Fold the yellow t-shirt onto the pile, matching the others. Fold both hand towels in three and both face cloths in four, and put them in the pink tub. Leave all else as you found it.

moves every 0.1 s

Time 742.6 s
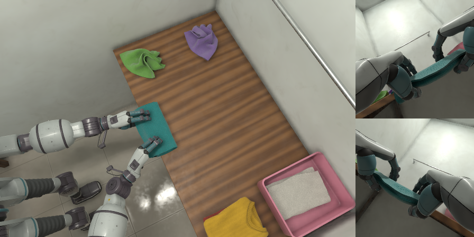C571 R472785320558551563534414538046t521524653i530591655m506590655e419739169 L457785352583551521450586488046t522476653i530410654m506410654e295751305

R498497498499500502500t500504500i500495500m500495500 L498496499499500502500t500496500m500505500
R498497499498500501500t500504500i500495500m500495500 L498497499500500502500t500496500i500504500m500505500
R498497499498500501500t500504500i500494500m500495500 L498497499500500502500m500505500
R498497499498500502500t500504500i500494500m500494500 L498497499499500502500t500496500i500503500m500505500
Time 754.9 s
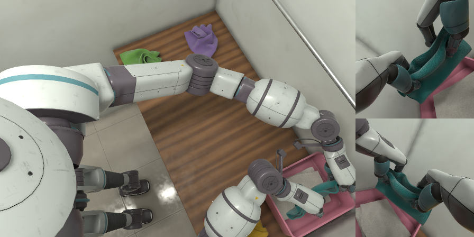C571 R611730254543589485572456446004t518544653i529569655m505567655e497738197 L642730272537588469469543585001t526456653i525433655m507436655e516693360

hold
R503502497500501500500 L504502496500501500500
R506504493500502501500 L506504491
R506505491501502501500 L508505489501502500500
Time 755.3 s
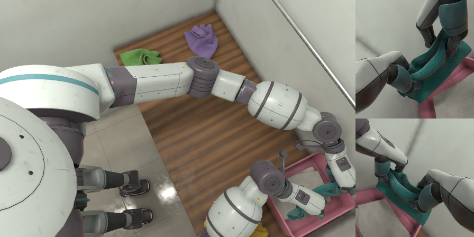C571 R613731252542589484571457445004t518544653i529569655m505567655e498738197 L643731269536588469470543585001t526456653i525433655m507436654e517693358

R505506491501502501500 L508505489502502500500
R505507491501503501500 L508505490
R505507491 L507506490501501500500
R505507492500502501500 L507507491502501500500
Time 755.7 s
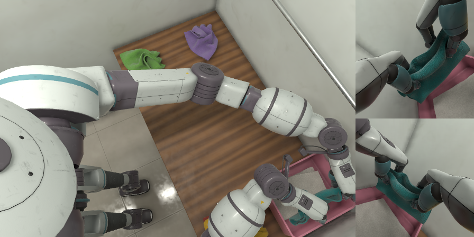C571 R615734249541590484570458442004t518544653i529569655m505567655e498738197 L645734266535588469471541586001t526456653i525433655m507436654e520693351

R505508492500502502500 L508506491502502500500
R505508492501502502500 L508506491502502500500
R505509492501502502500 L507507491502501500500
R504510493501502502500 L506508492502501500500
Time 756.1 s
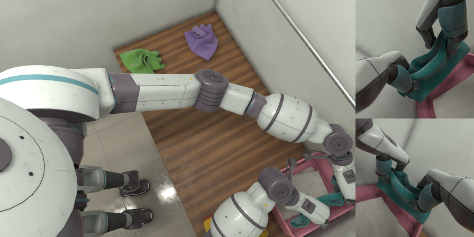C571 R618738245537591484570461440004t518544653i529568655m505567655e498738197 L648737261534590471473539588001t526456653i525433655m507436654e523692345

R504510493 L506508492502501500500
R504511493501501502500e501499496 L506509492502501500500
R504512492501501503500 L506510492503501500500
R504512493501501503500 L506511492503501501500
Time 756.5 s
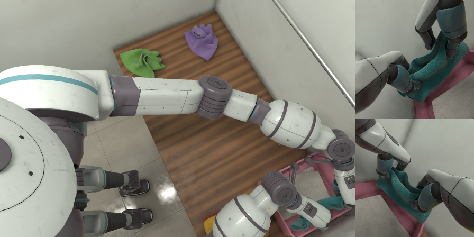C571 R619742243535592484570463439004t518544653i529568655m505567655e498737196 L650741258533590473475536590001t526456653i525433655m507436654e526691338

R503514493501501503500 L505512493503501501500
R503515494501501504500 L505513493503501500500
R503516494501501504500 L505513494504501500500
R502516495501500504500 L505512495504501501500
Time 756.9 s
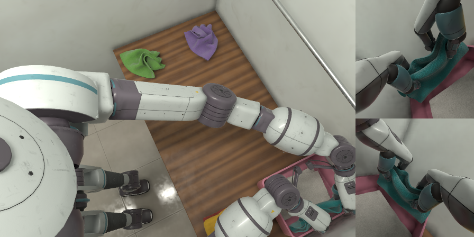C571 R621748241530594485571467438004t518544653i529568655m505567655e498737196 L652747255531592476476532592001t526456653i525433655m507437654e528689330

R501517496502500504500 L504513496504501501500
R500517498502500504500e500500498 L502514499505501501500
R498516501503500504500e503497493 L500514502505502501500
R498513503503500503500e505496491 L500513505505502501500
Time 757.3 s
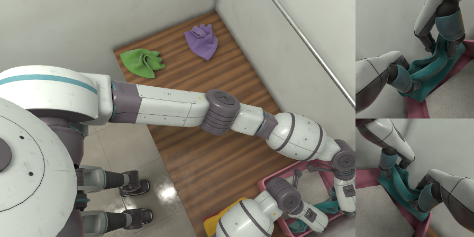C571 R621756240525596488573474437004t518543653i529568655m505567655e498737195 L652754255528594481478526594001t526456653i525433655m507437654e530687323

R497513504503500504500e504497494 L499512506504501501500
R495513507503500504500e501499500 L498511508504501501500
R494510510502500503500 L497509511503501500500
R494509511 L497507511502501500500
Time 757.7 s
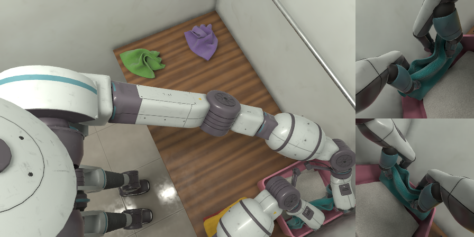C571 R620760243521597491574478436004t518543653i529568655m505567655e499736194 L651758258527595484479522595001t527456653i525433655m507437654e530687323

R493511511 L496510512
R493510510 L496509511501500500500
R493508509 L496508511
R493508509 L497508510
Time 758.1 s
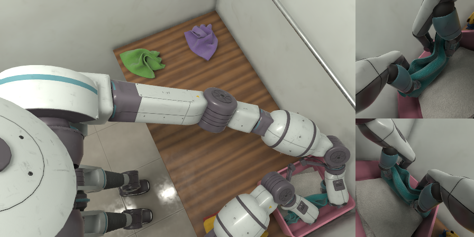C571 R617764248521597492574479436004t518543653i529568655m505567655e498738197 L648763263526595486479520596001t527456653i525433655m507437654e528690326

R494508509 L497508510e497503510
R494507509 L497507509
R494507509 L498507510
R495506508 L498507509
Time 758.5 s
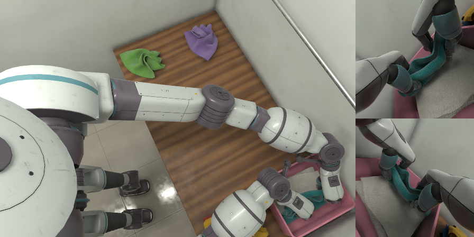C571 R616767251521597491574479436004t518543653i529568655m505567655e496739200 L646765266526595486479520596001t527456653i525433655m507437654e527692330

R495507508 L497508509
R494507508500500500500 L497508509499500499500
R494507508 L498508509
R495507508 L498507509
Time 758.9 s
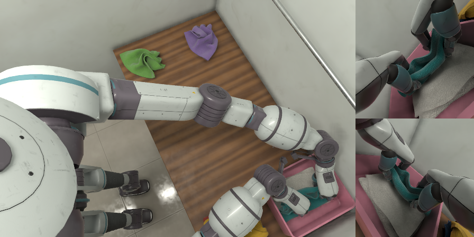C571 R614770255521597491574478436004t518543653i529568655m505567655e495740202 L645769269527595485479521595001t527456653i525433655m507437654e525694332

R495506507499500500500 L498506508
R496504504 L499505506499500500500
R498502502500500500500
L502500501500500499500
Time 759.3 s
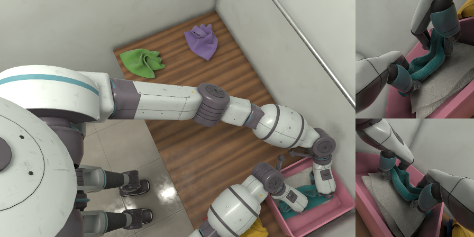C571 R613771256522597491574477437004t518543653i529568655m505567655e495740203 L644771271527595483479522595001t527456653i525433655m507437654e524696333

hold
hold
hold
hold
hold
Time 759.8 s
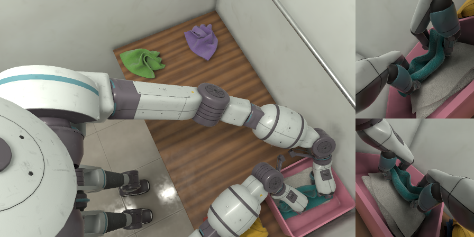C571 R613771256522597491574477437004t518543653i529568655m505567655e495740203 L644771271527595484479522595001t527456653i525433655m507437654e524696333

hold
hold
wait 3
R498500501
Rt506526490i500483493m502493495 L502499502t498475490i504517493m500504496
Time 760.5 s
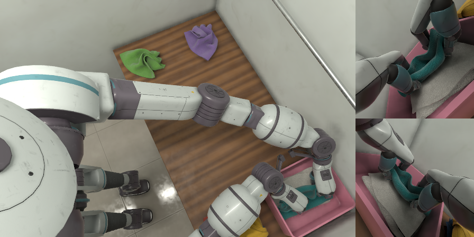C571 R613771257522597491574477437004t518543653i529568655m505567655e495740203 L644771271527595484479522595001t527456653i525433655m507437654e524696333

R499500502t504507497i500500498m501505498e502499499 L502499503t496493496i504500498m499491500
R499500502t503491500i500514500m501516500e502498499 L502499504t495510500i503486500m499487500
R499500503t502486500i500517500m500515500 L501500503t493514500i502483500m499482500
R499499503t502485501i500515500m500515500 L500500502t494516501i502483500m500483500
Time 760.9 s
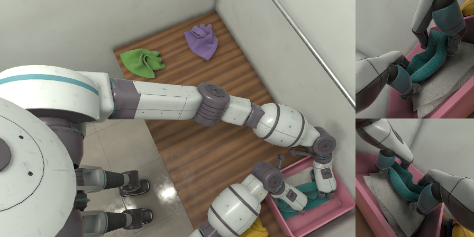C571 R613771258522597491574478437028t521534653i530583655m506582655e495740203 L645771273527595484479522595026t522466653i529418655m506420654e524695333

R498499504t501492500i500507499m500506499 L498501503t498508500i501492500m500490500
R498499505t500498500i500501500m500501500 L498499506t500502500i500499500m500497500
R497498507t500501500i500498500 L497498507
R497498507 L497498507
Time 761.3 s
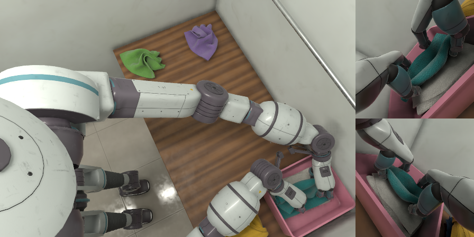C571 R612770260522597491574478437035t522530653i530586655m506585655e495740205 L643770275527595484479522595035t521470653i530414655m506414654e523696336

R496499507 L497499507t500499500
R497499507 L497498506
R497499507 L497499506
R497498507 L497499506
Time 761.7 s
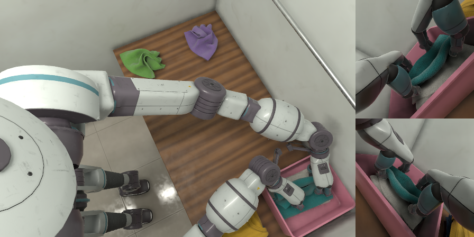C571 R610770263521597491574478437034t522530653i530585655m506585655e495740207 L642770277528595484479522595035t521470653i530415655m506414654e521697340

R496498507 L497498506
R496498507 L497498506
R497497505 L497496505
R497494504 L498495505
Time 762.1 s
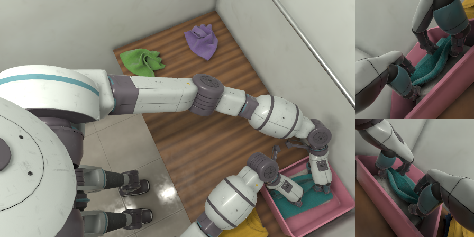C571 R609769265522597491574478437034t522530653i530585655m506585655e494740208 L641769280528595484479522595035t521469653i530415655m506414654e520697343

R497492504 L498493504
R497492504 L498493503
R498493504 L497493504e499496510
R498493503 L497492504e500496511
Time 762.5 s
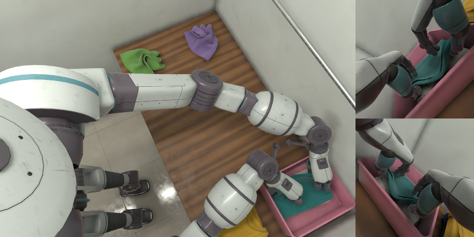C571 R608765267522597491574478437034t522530653i530585655m506585655e494740209 L640765281528595484479522595035t521469653i530415655m506414654e519697347

R498489502 L499489503
R497486500499499500500e504499496 L498487500
R497484500e505498495 L499484500499501500500
R497485499499499500500 L499484500
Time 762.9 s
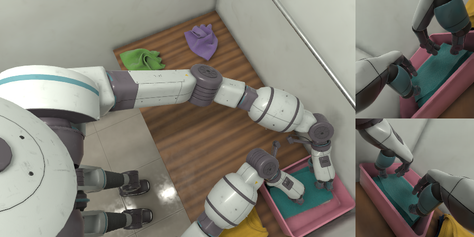C571 R607760267522597490575477438034t522531653i530585655m506585655e496740209 L639759282528595483480523595035t521469653i530415655m506414654e519695351

R498485499499499500500 L498485500
R498485499499499500500 L498485500499501500500
R497484499499499500500 L498485501
R497486499 L498486500
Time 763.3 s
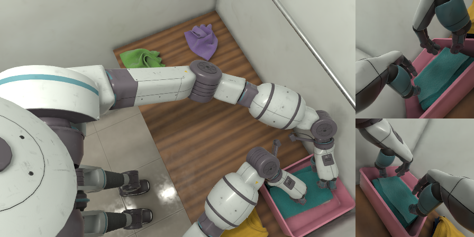C571 R605753267522597489576476439034t522531653i530585655m506585655e497739208 L639753282528594482481523595035t521469653i530415655m506414654e519694354

R499491499 L499491500
hold
R500501500
hold
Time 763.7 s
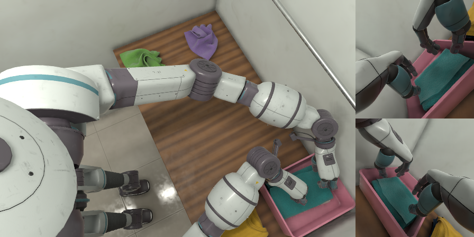C571 R605752267522597489576476439034t522531653i530585655m506585655e497739208 L639752282527595482481523595035t521469653i530415655m506414654e519693355

hold
hold
hold
L499500499
hold
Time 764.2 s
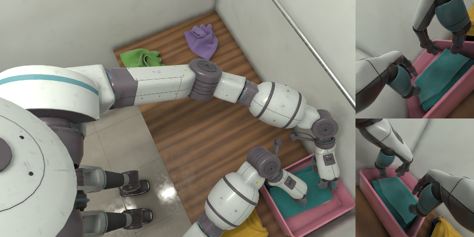C571 R605752267522597489576476439034t522531653i530585655m506585655e497739208 L638751282527594482481524595035t521469653i530415655m506414654e519693355

hold
hold
R498495498499499500500t500497500i500503500m500503500 L499488502498496501500t500501500i500499500m500499500
R496489496498498500500 L497477503497492501500
R494485494497498500500 L495472505496490501500e490493526
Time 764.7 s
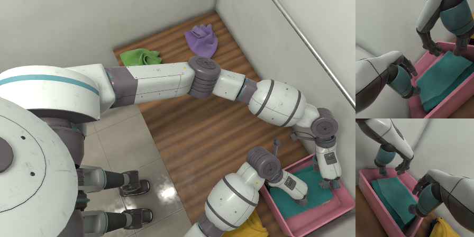C571 R605750266522597488576475440038t522529653i530587655m506587655e497739207 L638747282528594482476525594036t521470653i530414655m506414654e517692359

R493486494497497500500 L493475505495490501500e490494526
R494487492497497501500 L493480506495489501500
R495488490497498501500 L493485507495489501500
R495488489497499498500e502498487 L492488510496488500500
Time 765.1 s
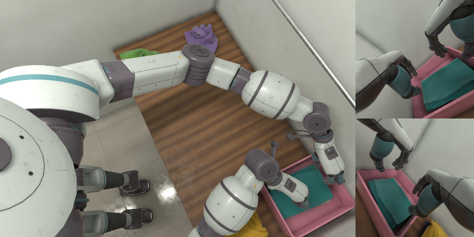C571 R602744262522596485579473444040t522528653i530588655m506588655e498738203 L635738285529594480461530587036t521470653i530414655m506413654e512690370

R493489489497499497500e500498485 L489489512496488500500
R493490489497500496500 L486491515495487499500
R494492488497500496500 L484491518495487499500
R494494487497500496500 L482493521495487499500
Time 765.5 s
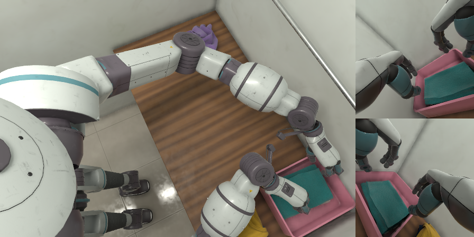C571 R600740258527594482578467446040t522528653i530588655m506588655e497738197 L631734290533592480447535577036t521470653i530414655m506413654e504690382

R495495488497500497500 L481493523495487499500
R497496493 L480495524496486500500
L480495525496486500500
L481497526495486499500
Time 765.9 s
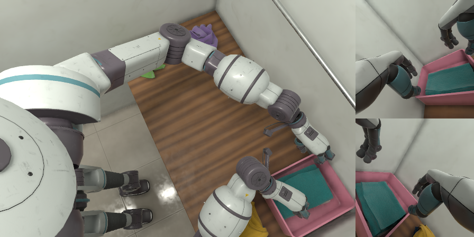C571 R598738254531593479577463447040t522528653i530588655m506588655e496738193 L622730301538591482432541561036t521470653i530414655m506413654e491693392

L481499526495486499500
L482500525497486501500
L483501524498487502500
L484504524499487502500
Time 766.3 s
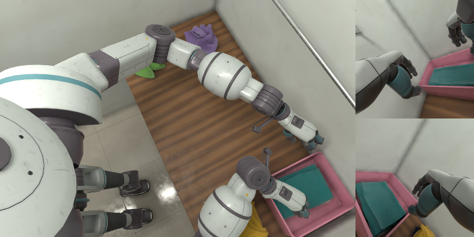C571 R598738254530593479576463447040t522528653i530588655m506588655e496738194 L614730312541590485421543544036t521470653i530414655m506413654e478700397

L484507524499487502500
L484508524499487503500
R500500500 L484509524499488503500
L485510524499488502500e479509504
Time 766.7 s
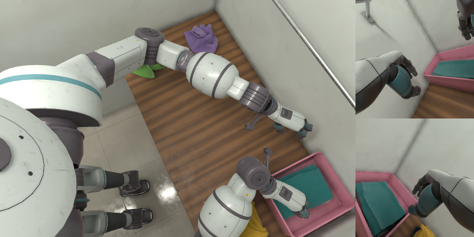C571 R598738254530593479577463447040t522528653i530588655m506588655e496738194 L608733321540591489414541529036t521470653i530414655m506413654e468706398

L485511523500488502500
L485512523500489503500
L487511521499490502500
L492508514500493501500
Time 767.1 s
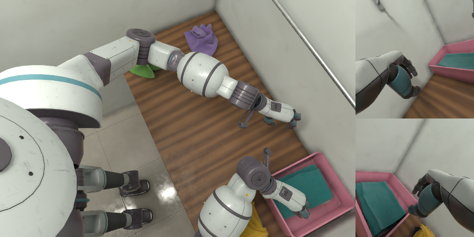C571 R598738254530593479576463447040t522528653i530588655m506588655e496738194 L601738333538592495409538513036t521470653i530414655m506413654e459709400

hold
L500500500
hold
hold
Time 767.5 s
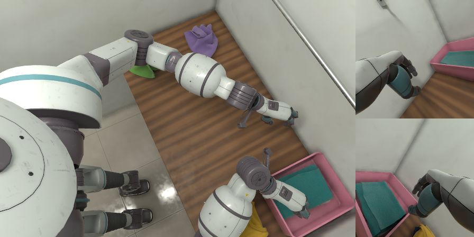C571 R598738254530593479576463447040t522528653i530588655m506588655e496738194 L600739334538593496408538510036t521470653i530414655m506413654e458710400

R500500500
Le499504496
Le496515488
L500500499e494525480
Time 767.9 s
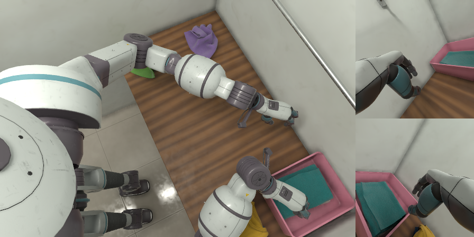C571 R598738254530593479576463447040t522528653i530588655m506588655e496738194 L600739334538593496408538511036t521470653i530414655m506413654e457712398

Le493529475
L501498499500500500500e493529472
L501499500e494528470
Le494528468
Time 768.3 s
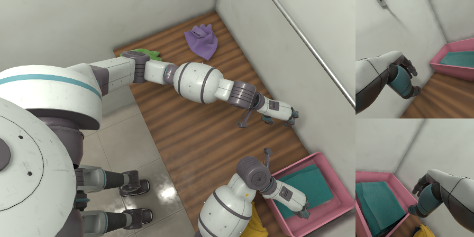C571 R598738254530593479577463447040t522528653i530588655m506588655e496738193 L600739334537593495408537511036t521470653i530414655m506413654e454724387

Le495528466
L501499499e496527464
L500500499e497525463
Le498520468
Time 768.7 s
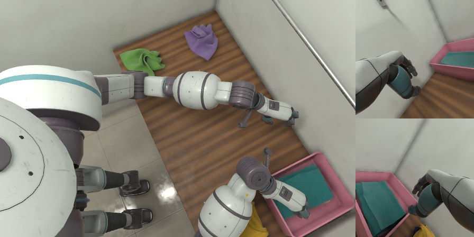C571 R598738254530593479576463447040t522528653i530588655m506588655e496738193 L600739334537593495408537511036t521470653i530414655m506413654e453735372

L500500500
hold
hold
hold
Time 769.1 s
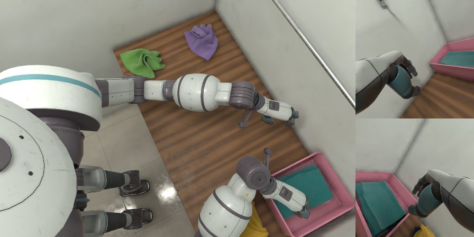C571 R598738254530593479576463447040t522528653i530588655m506588655e496738194 L600739334537593496408537511036t521470653i530414655m506413654e453738368

hold
B500500501
B499502508
B497504520
B496506533
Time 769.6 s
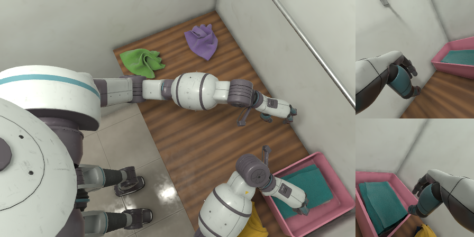C571 R598738256531593479577463448040t522528653i530588655m506588655e497738196 L599739336537593497408537509036t521470653i530414655m506413654e449738369

B494508545
B492510555
B491512564
B490513571
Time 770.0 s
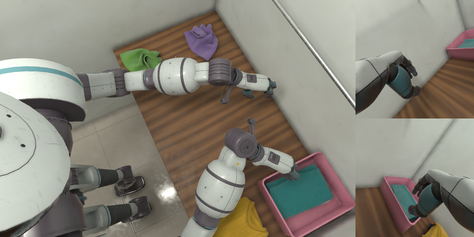C571 R592738290534593484585463462040t522528653i530588655m506588655e502738212 L580739368537593503407537494036t521470653i530414655m506413654e428738376

B490514576
B489514579
B489514579
B489514577
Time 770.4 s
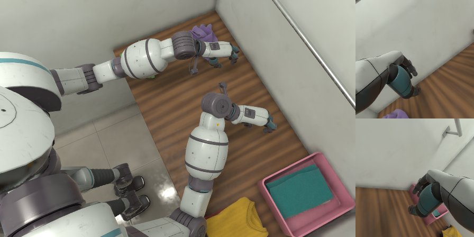C571 R575738333536593492591463482040t522528653i530588655m506588655e505738237 L545739407536593511411537473036t521470653i530414655m506413654e396738380

B490514573
B491513568
B492511560
B493509550
